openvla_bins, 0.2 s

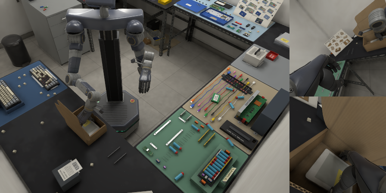R -395 204 1511, -3 66 75, -68 54 -50, 96, tips 15 -18 120, 21 115 118, 4 109 122, -13 115 117, -28 111 98. L -21 -43 1509, -9 89 45, 13 -44 89, 28, tips 15 -25 125, 21 -68 126, 4 -68 125, -12 -68 121, -27 -70 109. Base. Camera 2075, 3 -66 -75

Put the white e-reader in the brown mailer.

128 128 128 128 128 128 255 128 126 127 128 127 130 128 128 128 128 127 129 127 127 129 129 128 129 129 127 128 77 128 130 128 128 127 128 128 126 128 128 126 128 128 126 128 128 128 128
